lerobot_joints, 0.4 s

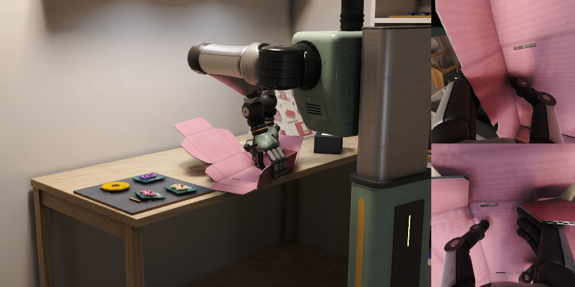R joints 98 18 -122 82 -61 10 -51, 584 -127 22, 2 0 -100, -90 -44 -1, 50, tips 0 -35 145, 23 33 146, 0 33 146, -23 33 146. L joints 93 6 -115 87 -59 23 1, 435 -43 26, -31 -15 -94, 94 11 -33, 24, tips 0 21 143, 23 -24 147, 0 -21 146, -23 -20 147. Torso joints 696. Base. Camera -1130 1235 563, 81 -54 -21, -55 -83 -1
{"right_j1.pos": 97.6, "right_j2.pos": 18.1, "right_j3.pos": -122.0, "right_j4.pos": 82.2, "right_j5.pos": -61.2, "right_j6.pos": 10.0, "right_j7.pos": -51.4, "right_grip.pos": 39, "right_thumb_x.pos": 0.0, "right_thumb_y.pos": -34.7, "right_thumb_z.pos": 145.1, "right_index_x.pos": 23.0, "right_index_y.pos": 32.9, "right_index_z.pos": 146.4, "right_middle_x.pos": 0.0, "right_middle_y.pos": 32.7, "right_middle_z.pos": 146.5, "right_ring_x.pos": -23.0, "right_ring_y.pos": 33.0, "right_ring_z.pos": 146.3, "left_j1.pos": 93.2, "left_j2.pos": 6.4, "left_j3.pos": -115.1, "left_j4.pos": 87.5, "left_j5.pos": -59.0, "left_j6.pos": 23.5, "left_j7.pos": 0.7, "left_grip.pos": 19, "left_thumb_x.pos": 0.0, "left_thumb_y.pos": 20.9, "left_thumb_z.pos": 142.8, "left_index_x.pos": 23.0, "left_index_y.pos": -24.4, "left_index_z.pos": 147.0, "left_middle_x.pos": 0.0, "left_middle_y.pos": -21.2, "left_middle_z.pos": 146.5, "left_ring_x.pos": -23.0, "left_ring_y.pos": -19.7, "left_ring_z.pos": 146.8, "t1.pos": 696.2, "forward.pos": 0.0, "left.pos": 0.0, "turn_left.pos": 0.0}

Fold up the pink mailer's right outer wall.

{"right_j1.pos": 97.0, "right_j2.pos": 18.5, "right_j3.pos": -122.1, "right_j4.pos": 82.1, "right_j5.pos": -60.6, "right_j6.pos": 9.5, "right_j7.pos": -51.0, "right_grip.pos": 40, "right_thumb_x.pos": 0.0, "right_thumb_y.pos": -34.7, "right_thumb_z.pos": 145.2, "right_index_x.pos": 23.0, "right_index_y.pos": 32.4, "right_index_z.pos": 146.8, "right_middle_x.pos": 0.0, "right_middle_y.pos": 32.3, "right_middle_z.pos": 146.7, "right_ring_x.pos": -23.0, "right_ring_y.pos": 32.8, "right_ring_z.pos": 146.4, "left_j1.pos": 92.9, "left_j2.pos": 6.3, "left_j3.pos": -115.5, "left_j4.pos": 86.7, "left_j5.pos": -58.9, "left_j6.pos": 23.9, "left_j7.pos": 0.1, "left_grip.pos": 24, "left_thumb_x.pos": 0.0, "left_thumb_y.pos": 26.1, "left_thumb_z.pos": 144.6, "left_index_x.pos": 23.0, "left_index_y.pos": -23.1, "left_index_z.pos": 146.9, "left_middle_x.pos": 0.0, "left_middle_y.pos": -20.8, "left_middle_z.pos": 145.8, "left_ring_x.pos": -23.0, "left_ring_y.pos": -19.6, "left_ring_z.pos": 146.8, "t1.pos": 695.6, "forward.pos": 0.0, "left.pos": 0.1, "turn_left.pos": 0.0}
